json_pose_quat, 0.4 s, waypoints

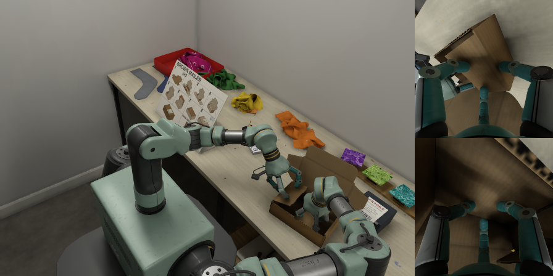R 628 -88 23, 27 22 -94, -19 97 17, 41, tips 0 -26 147, 24 22 147, -23 13 146. L 590 6 85, 16 -55 -82, -12 81 -57, 60, tips 0 39 140, 32 -19 139, -33 -19 140. Base. Camera -149 -433 984, 48 61 -63, 80 -60 3
{"right": {"position": [0.628, -0.088, 0.023], "rotation": [0.144, -0.081, 0.981, 0.098], "gripper": 0.041, "thumb": [0.000, -0.026, 0.147], "index": [0.024, 0.022, 0.147], "middle": [-0.023, 0.013, 0.146]}, "left": {"position": [0.590, 0.006, 0.085], "rotation": [0.058, -0.081, 0.951, -0.294], "gripper": 0.060, "thumb": [0.000, 0.039, 0.140], "index": [0.032, -0.019, 0.139], "middle": [-0.033, -0.019, 0.140]}, "base": [0.000, 0.000, 0.000]}

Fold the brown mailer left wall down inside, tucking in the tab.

{"right": {"position": [0.628, -0.090, 0.012], "rotation": [0.141, -0.082, 0.982, 0.099], "gripper": 0.052, "thumb": [0.000, -0.038, 0.150], "index": [0.031, 0.022, 0.149], "middle": [-0.023, 0.014, 0.146]}, "left": {"position": [0.592, 0.000, 0.069], "rotation": [0.045, -0.085, 0.985, -0.141], "gripper": 0.062, "thumb": [0.000, 0.038, 0.140], "index": [0.034, -0.022, 0.140], "middle": [-0.034, -0.019, 0.140]}}
